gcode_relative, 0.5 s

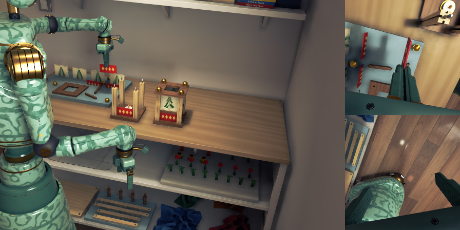R 370 -297 722, 0 0 -100, 0 -100 0, 110. L 494 307 997, 4 -3 -100, -64 -77 -1, 1. Base. Camera -17 -1366 1625, 43 77 -47, 89 -46 6

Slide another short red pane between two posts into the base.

T2 G91 G1 X58.1 Y-99.4 Z29.0 A-0.7 B-0.6 C0.6 S0.0
